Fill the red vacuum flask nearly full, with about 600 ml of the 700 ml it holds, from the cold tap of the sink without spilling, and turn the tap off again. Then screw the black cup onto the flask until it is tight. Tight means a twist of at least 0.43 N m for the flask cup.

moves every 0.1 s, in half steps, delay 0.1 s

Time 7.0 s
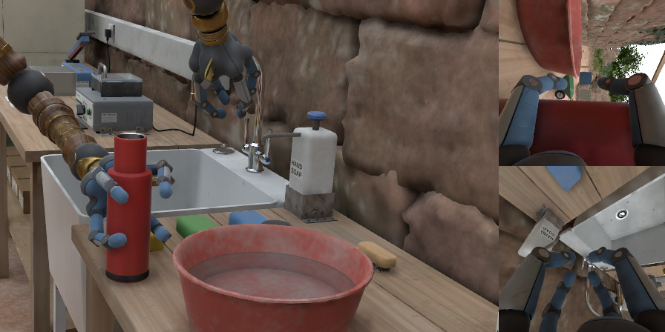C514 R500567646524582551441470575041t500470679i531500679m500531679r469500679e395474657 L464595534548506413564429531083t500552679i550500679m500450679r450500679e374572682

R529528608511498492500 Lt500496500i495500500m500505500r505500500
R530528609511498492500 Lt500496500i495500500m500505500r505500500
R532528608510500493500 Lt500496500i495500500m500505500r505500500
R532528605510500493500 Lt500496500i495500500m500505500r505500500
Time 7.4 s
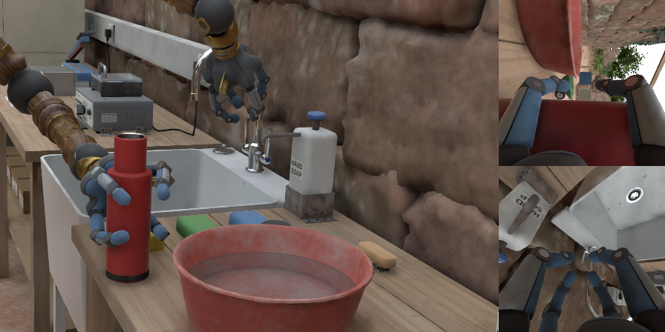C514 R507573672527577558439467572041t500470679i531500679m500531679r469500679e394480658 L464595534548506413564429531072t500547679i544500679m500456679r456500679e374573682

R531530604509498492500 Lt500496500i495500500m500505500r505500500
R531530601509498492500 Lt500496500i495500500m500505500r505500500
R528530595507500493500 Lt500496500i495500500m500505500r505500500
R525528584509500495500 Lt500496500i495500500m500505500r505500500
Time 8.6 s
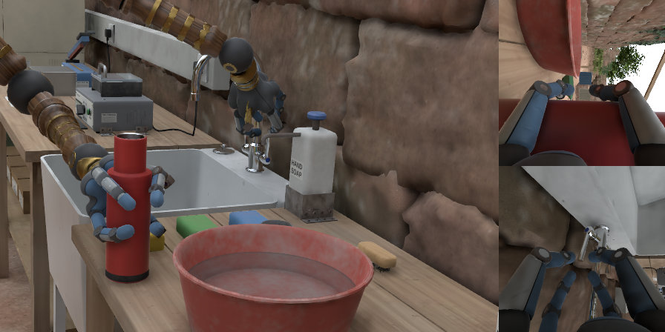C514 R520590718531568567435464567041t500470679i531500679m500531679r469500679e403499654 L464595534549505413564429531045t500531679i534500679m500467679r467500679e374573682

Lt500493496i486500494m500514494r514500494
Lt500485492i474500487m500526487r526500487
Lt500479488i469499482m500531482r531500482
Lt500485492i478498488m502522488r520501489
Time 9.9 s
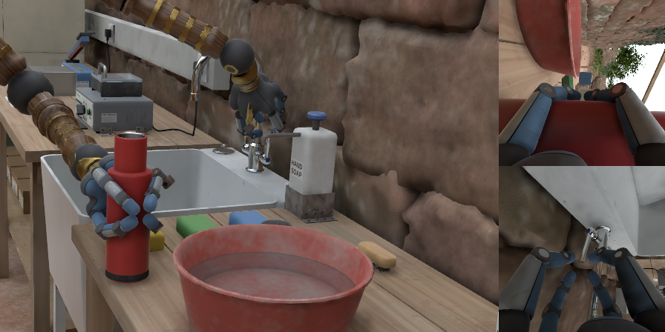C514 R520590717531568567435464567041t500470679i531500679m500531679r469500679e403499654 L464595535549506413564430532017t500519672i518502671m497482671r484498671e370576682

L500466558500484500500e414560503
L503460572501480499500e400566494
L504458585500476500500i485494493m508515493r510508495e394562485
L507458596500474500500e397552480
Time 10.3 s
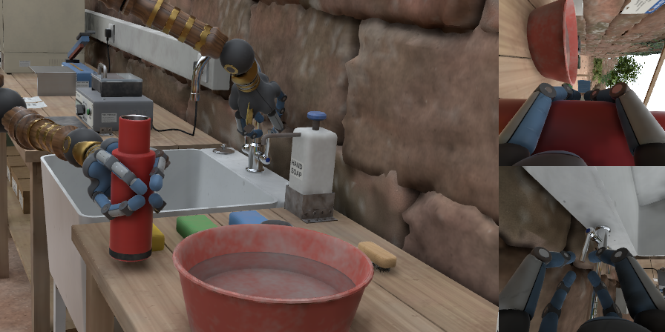C514 R520590717531568567435464567041t500470679i531500679m500531679r469500679e403499654 L465588550561506421558429540017t500519672i518502671m497482671r484498671e348590681

L509460602500474500500e408540480
L509464605500474500500i485493493m509515493e420530480
L509470605500476500500
L509474605500478500500
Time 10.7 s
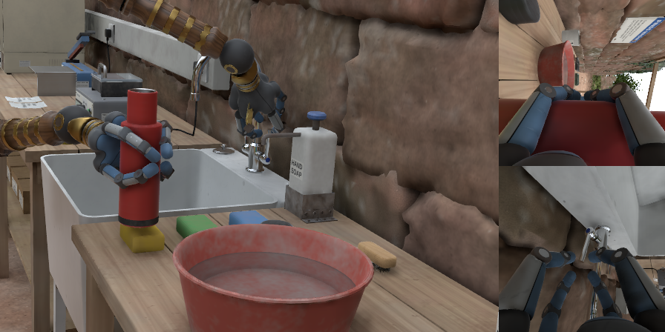C514 R520590717531568567435464567041t500470679i531500679m500531679r469500679e403499654 L468579574575505434550429551018t500519672i518502671m497482671r484499670e328598676

L509480608500478500500t500489494m510515492r509509496
L509488608501480501500
L509494608501482501500
L511500609500484500500
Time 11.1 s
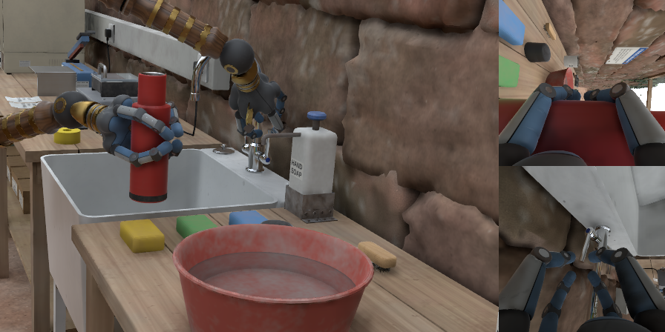C514 R520590717531568567435464567041t500470679i531500679m500531679r469500679e403499654 L471576599584506447541429557017t500519672i518502671m497483671r484499671e316601669

L511508609500488500500i485492493m511514494
L511514609500488500500
L512520608500490500500
L511526606501492501500m512515492r509510496
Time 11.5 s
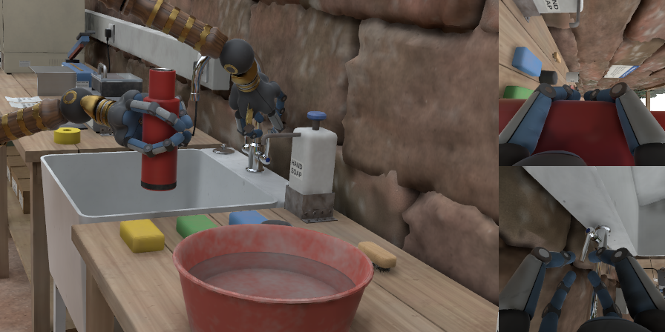C514 R520590717531568567435464567041t500470679i531500679m500531679r469500679e404499654 L474578624589505455535429562017t500519672i518502671m497482672r484499671e310602664

L509530605501494501500
L511536603501494501500
L512540602
L512544599
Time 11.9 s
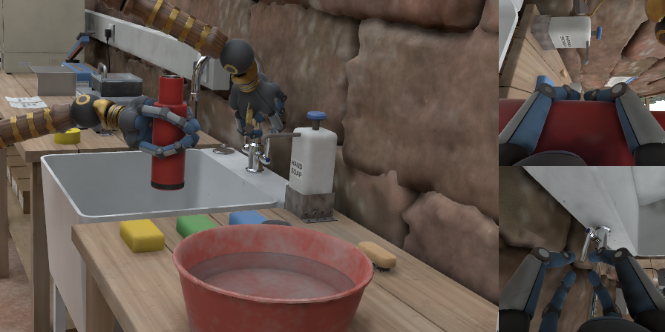C514 R520590717531568566435464567041t500470679i531500679m500531679r469500679e403499654 L477586649591505459532429563017t500519672i518502671m498482671r484499671e311602667

L512548599500498503500t499489494i485491492m513514492r509511495e516496560
L512550599
L511552601501498501500
L511550595t499489494i486491494m514514493r509511496
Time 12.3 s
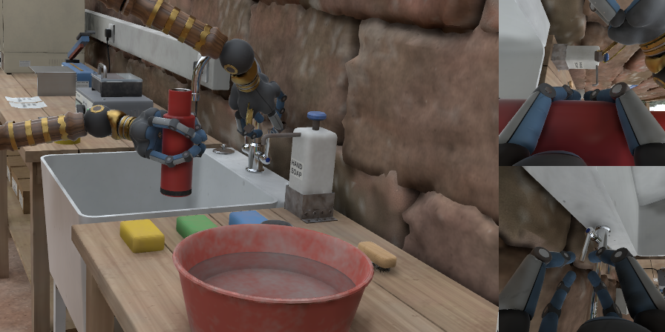C514 R520590717531568566435464567041t500470679i531500679m500531679r469500679e403499654 L480598672591505460532430564016t500518672i517501670m498483670r484500670e314600679

L511550595501498501500
L510548594501496501500
L508542586501494501500
L508532581501492501500
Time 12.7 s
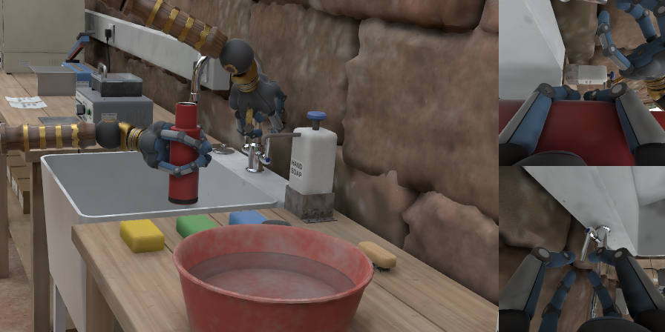C514 R520590717531568566435464567041t500470679i531500679m500531679r469500679e403499654 L483609694592504462530429564017t500518672i518501671m498482671r483500671e318598691

L507522571501490504500
L506512561501490504500
L503506550501490501500t499489494i485490493m515514493
L503500541501490501500
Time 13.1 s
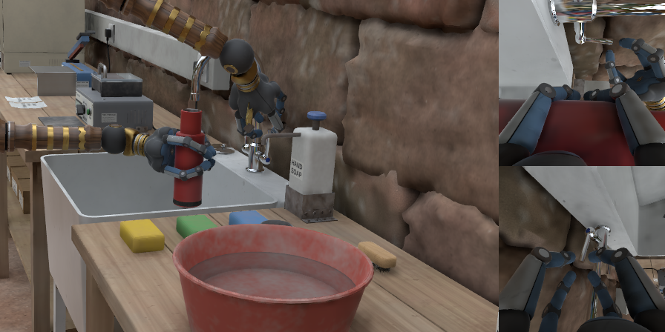C514 R520590717531568566435464567041t500470679i531500679m500531679r469500679e403499654 L484614710595505468526430566017t500518672i518501671m498482671r483500671e320596696

L502496528501490501500
L501496518501492501500
hold
L497496500t499489494m516514492r509512496
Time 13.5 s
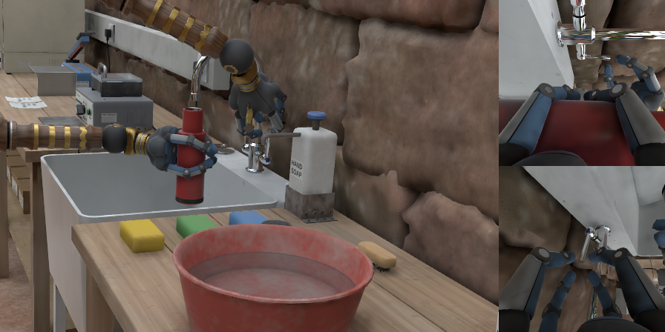C514 R520590717531568566435464567041t500470679i531500679m500531679r469500679e403499654 L485614716596505474522429567017t500518672i518501671m498482671r483500671e320596697

hold
hold
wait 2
L501496496t499489494i485489492r510513494
Lt499489494
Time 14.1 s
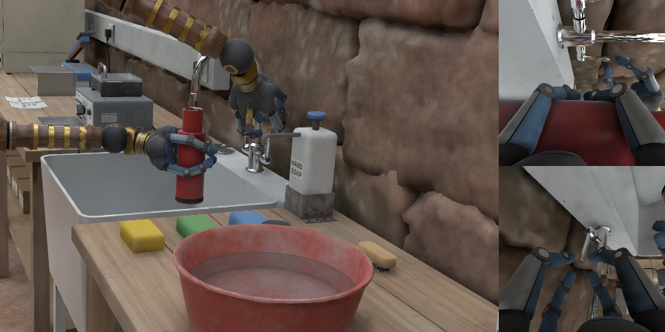C514 R520590717531568566435464567041t500470679i531500679m500531679r469500679e403499654 L485614716596505474522429567017t500518672i518501671m498482671r483500672e320596697

Lt499489494r510513495
L497498497t499489494i486489493m516514493r509512496
Lt499488494
Lt499488494
R500506500 Lt499488494r510513495
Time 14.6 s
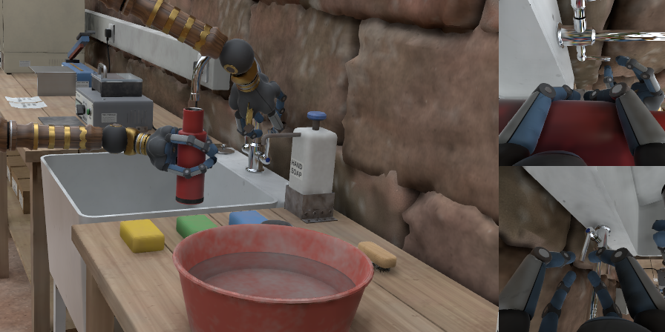C514 R520590717531568566435464567041t500470679i531500679m500531679r469500679e403499654 L485614716596505474522429567017t500518672i518501671m498482671r483500671e320596697

R501520507 Lt499488494
R503534514 Lt499488494i487489494
R503540517 Lt499488494
R498536510 Lt499488493
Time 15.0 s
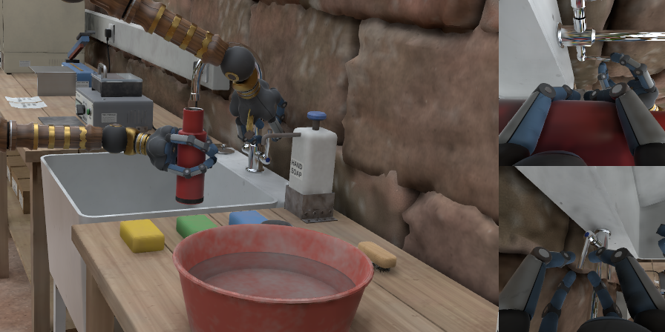C514 R521598721531568566435464567041t500470679i531500679m500531679r469500679e406505652 L485614716596505474522429567017t500518672i518501671m498482671r483500671e320596697

R489526503 Lt499488493
R477512494 Lt499488493
R468500487 Lt499489494
R461498482 Lt499489494
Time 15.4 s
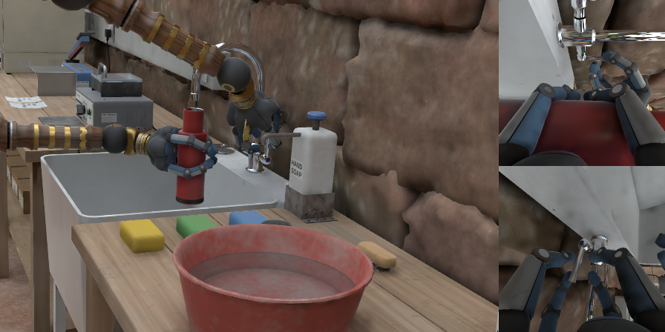C514 R517602720531568566435464567041t500470679i531500679m500531679r463498681e403506653 L485615716596505474522429567017t500518671i518501671m498482671r483500671e320596697

R457500478r507502497 Lt499489494m516515492
R455506477r510503496 Lt499488494
R455514477r512503495 Lt499488494
R461518479r514503495 L500496497500500503500t499488494
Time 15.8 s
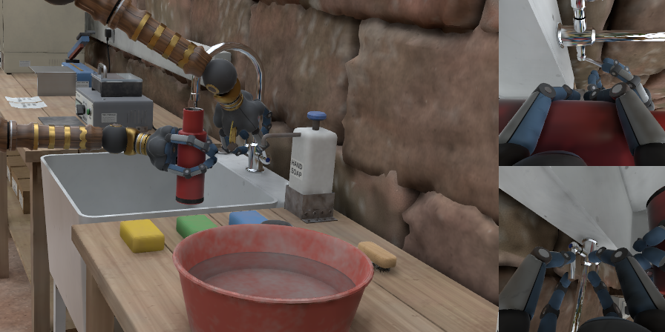C514 R509603717531568567435464567041t500470679i531500679m500531679r462499681e395505657 L485614716596505474522429567017t500518672i518501671m498482671r483500671e320596697

R471520484r514503494 Lt499488494
R479516487500500500500r515502494 Lt499488493r510513494
R486512488r515499494 Lt499488493
Rr515497494 L497496497t499488494
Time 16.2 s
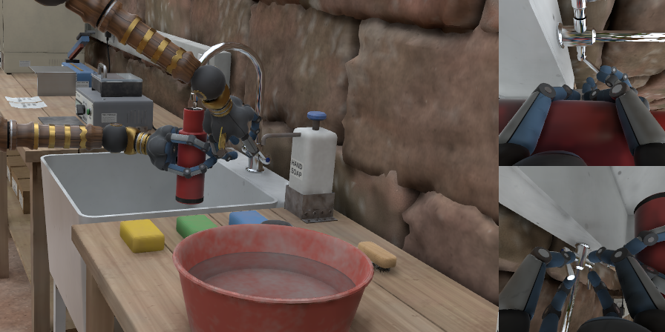C514 R504606715531567567435464567041t500470679i531500679m500531679r468506679e391506659 L485614716596506474522430568017t500518671i518501671m498482671r484500671e320596697

Lt499488494i487488494r509513496
Lt499488494
Rr510494496 Lt499488493
Lt499488493
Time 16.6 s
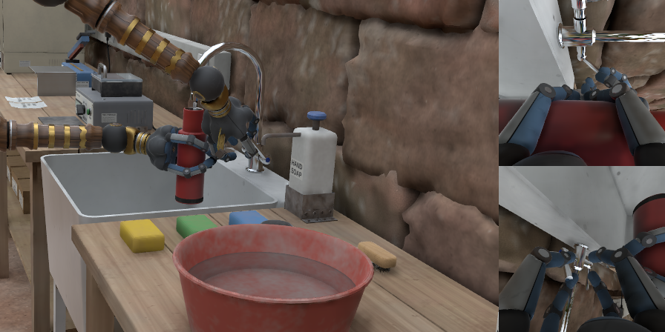C514 R504607715531568567435464567041t500470679i531500679m500531679r470507678e391506659 L485614716596506474523430568017t500518672i519501672m498482671r483500671e320596697

Rr510493496 Lt499488493r510514494
Rr510492496 Lt498488493
Rr509491496 Lt498489494
Lt498489493r509513495
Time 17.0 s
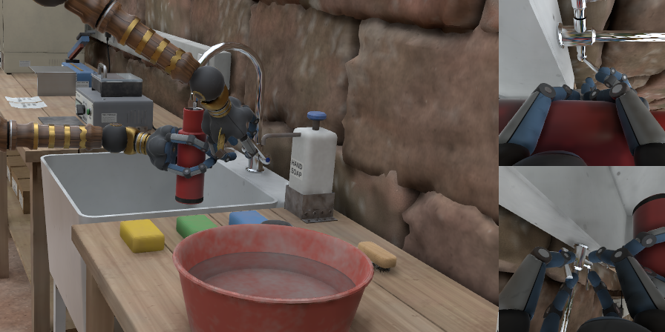C514 R504606716531568567435464567041t500470679i531500679m500531679r470506678e391506659 L485614716596506474523430568017t500518671i519501672m498482671r484500671e320596697

Rr509490497 Lt498488494r509513496
Rr508489497 Lt498488494
Rr508488497 Lt498489494
Rr508487496 Lt498488493
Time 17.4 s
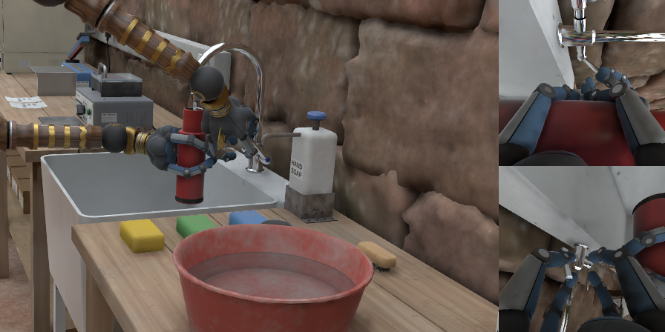C514 R504606716531568567434464567041t500470679i531500679m500531679r470505678e391506659 L485614716596506474522430568017t500518672i519501672m498482671r483500671e320596697

Rr508487496 Lt498488493r510513494
Rr508486496 Lt498488493
Rr507486496 Lt498488494
Rr507486496 Lt498489494m517515491
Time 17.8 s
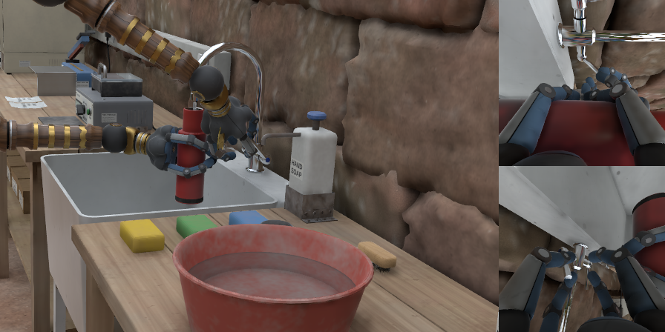C514 R503606716531568567434464566041t500470679i531500679m500531679r470503678e391506659 L485614716596506474522430568017t500518671i519501672m498482671r484500670e320596697

Rr507485496 Lt498488494r509513496
Rr507485497 Lt498488494r508513496
Lt498488494m517514493
Rr506485497 Lt498488493r509513495
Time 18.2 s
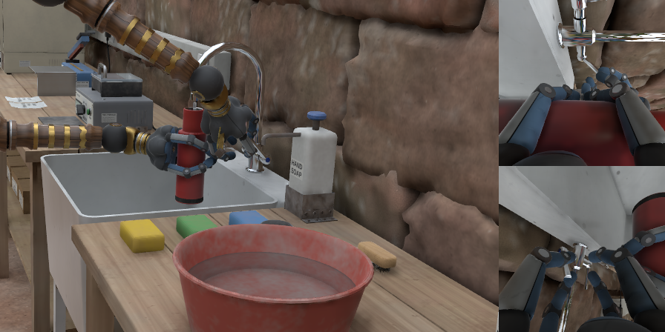C514 R503606716531567567434464566041t500470679i531500679m500531679r470502679e391506659 L485614716596506474522430568017t500518672i519501672m498482671r483500671e320596697

Lt498488493
Lt498488493m517515491
Rr506484496 Lt498488494i486488493
Lt498488494
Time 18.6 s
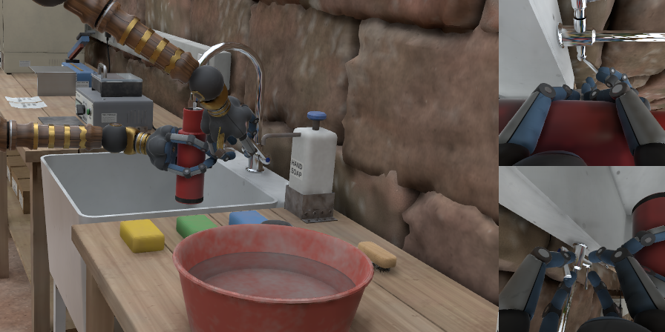C514 R503606716531567567434464566041t500470679i531500679m500531679r470501679e391506659 L485614716596506474522430568017t500518671i519501672m498482671r484500671e320596697

Lt498488494m516514492
Lt498488493
Rr505484497 Lt498488493
Lt498488493
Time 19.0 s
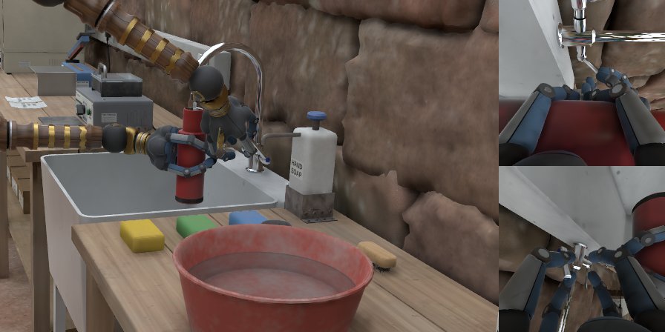C514 R503606716531567567434464566041t500470679i531500679m500531679r470501678e391506659 L485614716596506474522430568016t500518671i518501671m498482671r484500671e320596697

Lt498488494i486489493m517514493
Lt498488494
Rr505483497 Lt498488494
Lt498488493
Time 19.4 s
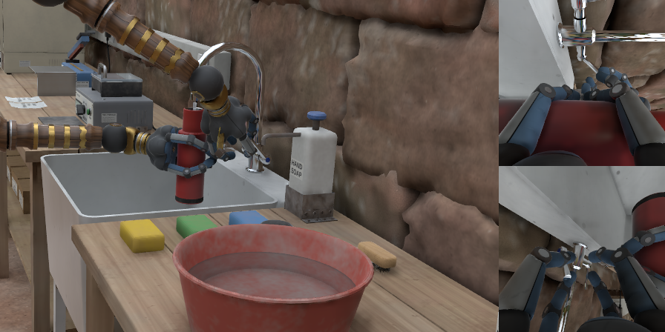C514 R503606716531567567434464566041t500470679i531500679m500531679r470501679e391506659 L485614716596506474522430568017t500518672i518501671m498482671r484500671e320596697

Lt498488493m517515491
Lt498488493
Rr505483497 Lt498488494
Lt498488494m516514493
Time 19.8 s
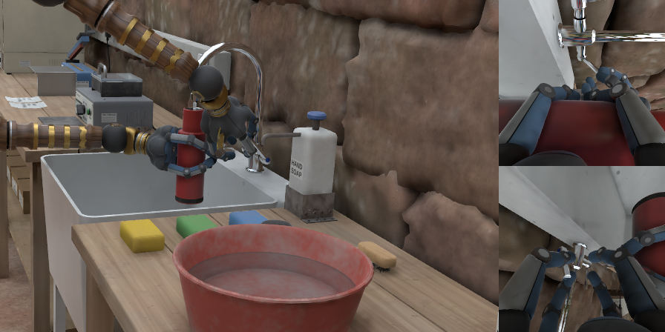C514 R503606716531567567434464566041t500470679i531500679m500531679r470500679e391506659 L485614716596506474522430568016t500518671i518501671m498482671r484500671e320596697

Lt498488494
Lt498488493r509514496
Rr504483497 Lt498488493m517515491
Lt498488493
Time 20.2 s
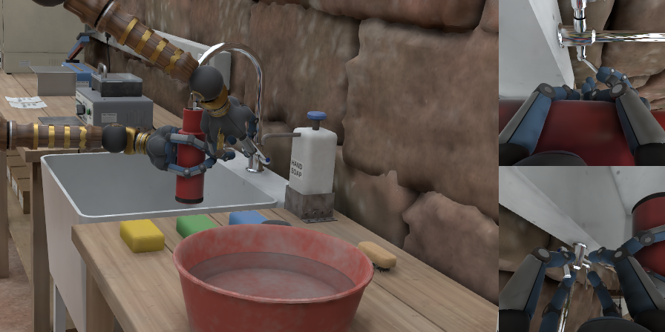C514 R503606716531567567434464566041t500470679i531500679m500531679r470500679e391506659 L485614716596506474522430568017t500518671i518501671m498482671r483500672e320596697

Lt498488494m517515492
Lt498488494r511513494
Lt498488494m517514493
Lt498488493
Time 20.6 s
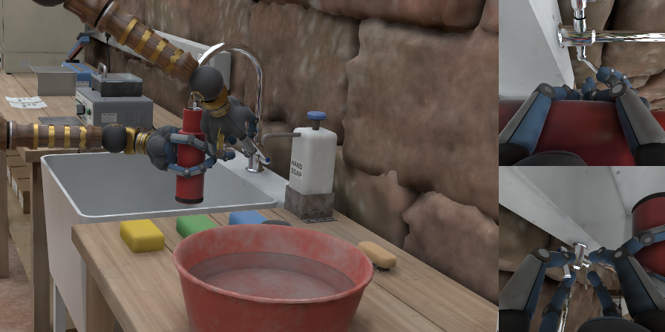C514 R503606716531567567434464566041t500470679i531500679m500531679r470500679e391506659 L485614716596506474522430568017t500518672i518501671m498482671r483500671e320596697

Lt498488493m517515492r510514495
Lt498488493
Lt498488493
Lt498488493r510513494
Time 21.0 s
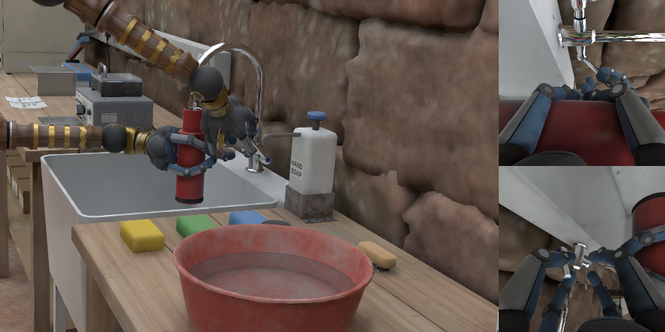C514 R503606716531567567434464566041t500470679i531500679m500531679r470500679e391506659 L485614716596505474522430568017t500518671i518501671m498482672r483500672e320596697

Lt498488494m517515491
Lt498488494i487488494
Lt498488494
Lt498488493r509514496
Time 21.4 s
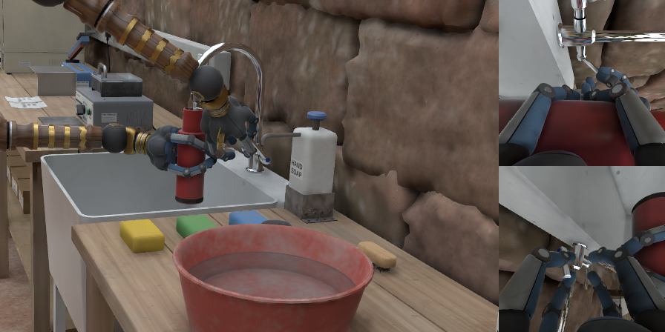C514 R503606716531567567434464566041t500470679i531500679m500531679r470500679e391506659 L485614716596505474522430568017t500518672i519501672m498482671r484500671e320596697

Lt498488493i486488493m517514492
Lt498488493
Lt498488493r510513494
Lt498488494
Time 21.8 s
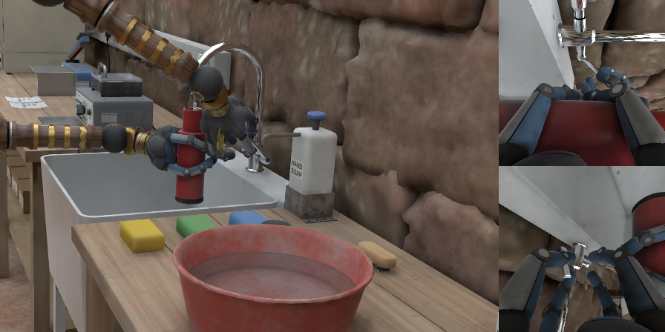C514 R503606716531567567434464566041t500470679i531500679m500531679r470500679e391506659 L485614716596505474522430568016t500518671i519501671m498482671r483500671e320596697

Lt498488493
Rr503483496 Lt498488494r509514496
Lt498488493
Rr503483497 Lt498488494
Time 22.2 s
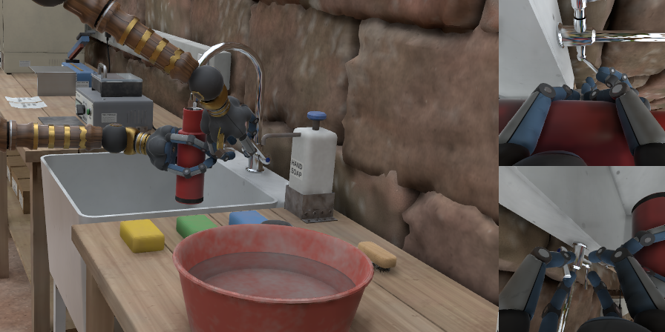C514 R503606716531567567434464566041t500470679i531500679m500531679r469500678e391506659 L485614716596505474522430568017t500518671i519501671m498482671r483500672e320596697

Lt498488493r510514494
Lt498488494m517514493r511514494
Lt498488493
Lt498488494
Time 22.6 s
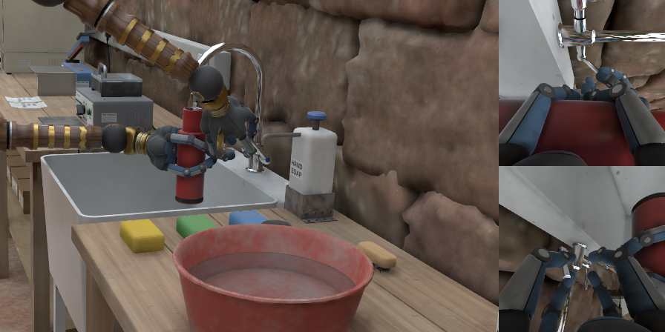C514 R503606716531567567434464566041t500470679i531500679m500531679r469500678e391506659 L485614716596505474522430568017t500518671i519501671m498482671r483500671e320596697

Lt498488494m517515492
Rr504483498 Lt498488493
Lt498488493
Lt498488493
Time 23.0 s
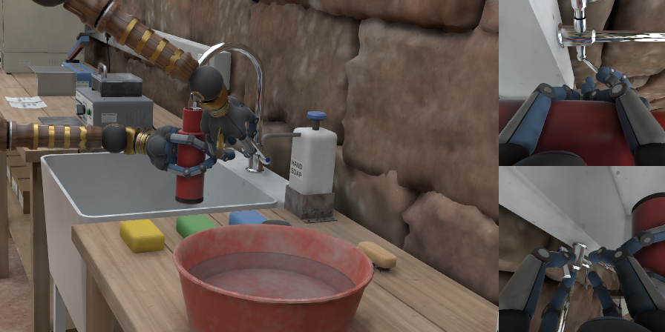C514 R503606716531567567434464566041t500470679i531500679m500531679r469500679e391506659 L485614716596505474522430568017t500518671i519501671m498482672r483500671e320596697

Lt498488493m517515491
Lt498488493
Lt498488494r510513495
Lt498488494
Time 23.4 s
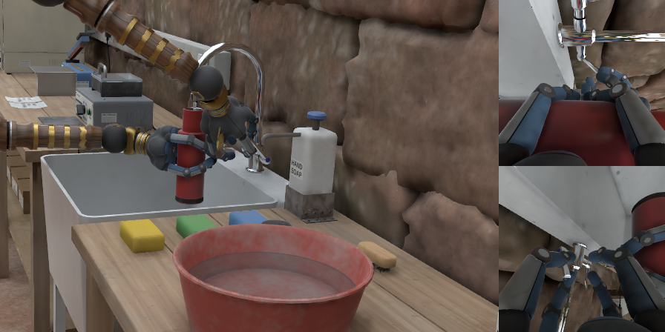C514 R503606716531567567434464566041t500470679i531500679m500531679r469500679e391506659 L485614716596505474522430568016t500518671i519501671m498482671r483500671e320596697

Lt498488494m517514493
Lt498488493
Lt498488493
Lt498488493
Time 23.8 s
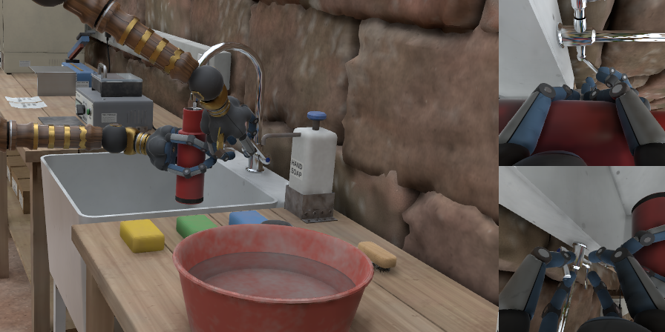C514 R503606716531567567434464566041t500470679i531500679m500531679r469500679e391506659 L485614716596505474522430568017t500518671i519501671m498482672r483500671e320596697

Lt498488493m517515491r511513494
Lt498488493
Lt498488493
Lt498488494
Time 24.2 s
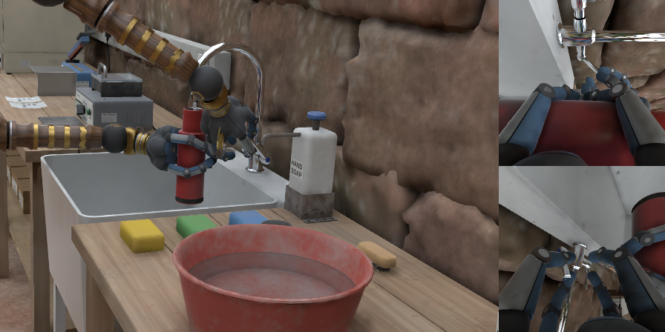C514 R503606716531567567434464566041t500470679i531500679m500531679r469500679e391506659 L485614716596505474522430568016t500518671i519501671m498482671r483500671e320596697

Lt498488494m517514493
Rr504482497 Lt498488494
Lt498488493
Lt498488493m517515491
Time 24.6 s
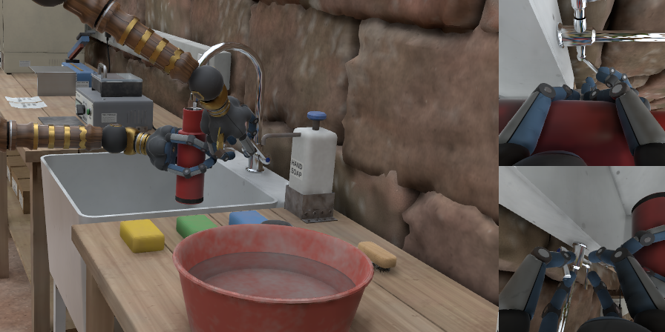C514 R503606716531567567434464566041t500470679i531500679m500531679r469500679e391506659 L485614716596505474522430568017t500518672i519501671m498482672r483500671e320596697

Lt498488493r510514495
Lt498488494
Lt498488494m517514493
Lt498488493
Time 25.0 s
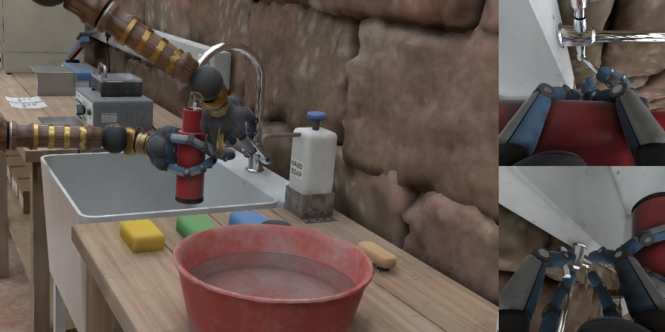C514 R503606716531567567434464566041t500470679i531500679m500531679r469500679e391506659 L485614716596505474522430568017t500518672i519501671m498482671r483500671e320596697

Lt498488493
Lt498488493m517515491
Rr504483497 Lt498488493r511513494
Lt498488493
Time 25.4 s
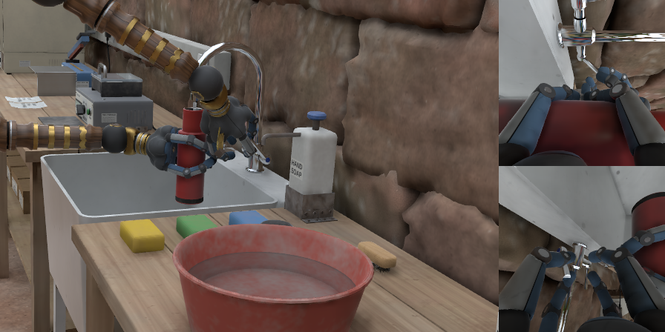C514 R503606716531567567434464566041t500470679i531500679m500531679r469500679e391506659 L485614716596505474522430568017t500518671i519501671m498482671r483500671e320596697

Lt498488494m517514492
Lt498489494
Lt498488494
Rr504483498 Lt498488494
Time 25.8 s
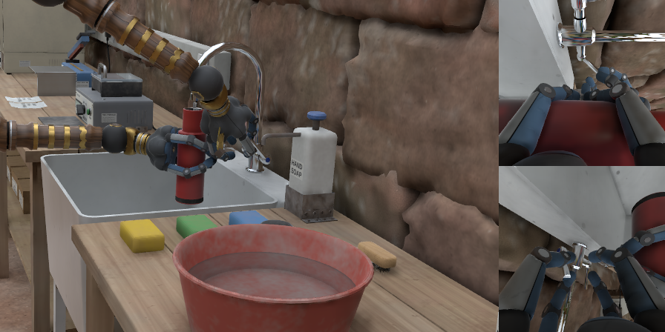C514 R503606716531567567434464566041t500470679i531500679m500531679r469500679e391506659 L485614716596505474522430568017t500518671i519501671m498482671r483500671e320596697

Lt498488494m517514493
Lt498488493
Lt498488493
Rr503483497 Lt498488493m517515491
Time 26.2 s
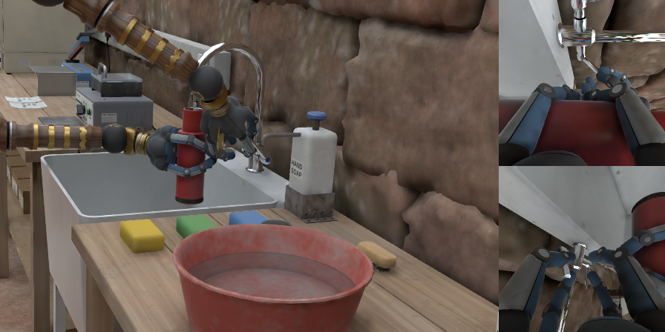C514 R503606716531567567434464566041t500470679i531500679m500531679r470500679e391506659 L485614716596505474522430568017t500518671i519501671m498482672r483500671e320596697

Lt498488493
Lt498488494
Lt498488494m517514493
Rr503484497 Lt498488494
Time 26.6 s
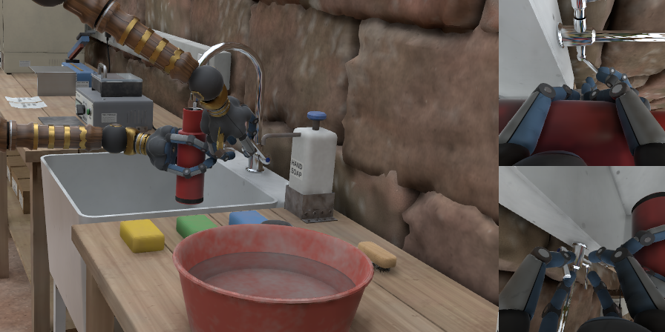C514 R503606716531567567434464566041t500470679i531500679m500531679r469500679e391506659 L485614716596505474522430568017t500518672i519501671m498482671r483500671e320596697

Lt498488493
Lt498488493m517515491r510514495
Lt498488493
Lt498488494
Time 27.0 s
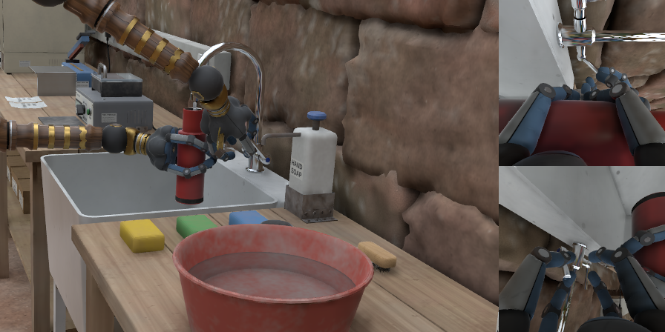C514 R503606716531567567434464566041t500470679i531500679m500531679r469500679e391506659 L485614716596505474522430568017t500518671i519501671m498482671r483500671e320596697

Lt498488493m517514492
Lt498488493
Lt498488493m517514493
Lt498488494r511513494
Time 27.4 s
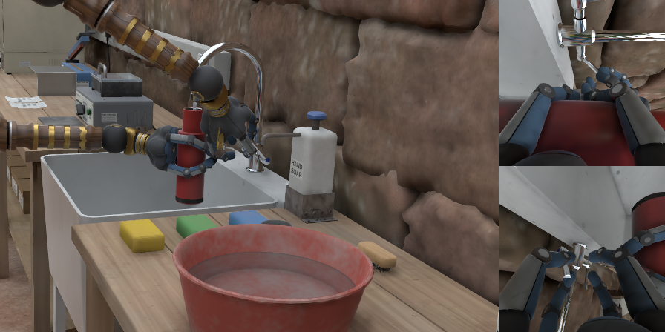C514 R503606716531567567434464566041t500470679i531500679m500531679r469500679e391506659 L485614716596505474522430568017t500518671i519501671m498482671r483500671e320596697

Lt498488494
Lt498488494m517515492
Lt498488493m517515491
Rr503484498 Lt498488493
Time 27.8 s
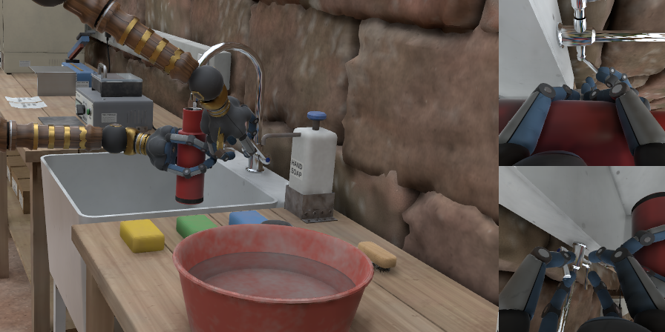C514 R503606716531567567434464566041t500470679i531500679m500531679r469500679e391506659 L485614716596505474522430568017t500518672i519501671m499482671r483500671e320596697

Lt498488493
Lt498488493m517514492
Lt498488494
Lt498488494
